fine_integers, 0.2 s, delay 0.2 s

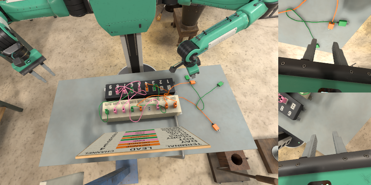R 435 -404 325, 18 19 -97, 69 -72 -1, 38. L 425 333 191, -3 37 -93, -100 -9 0, 38. Camera 818 36 818, -44 -2 -90, 9 99 -7
43451,-40407,32486,-27980,-11193,-3652,3776,42532,33284,19099,-21094,19220,4077,3775

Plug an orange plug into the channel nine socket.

43516,-40395,32440,-27983,-11195,-3652,3776,39662,36964,10827,-19309,16876,7325,3775
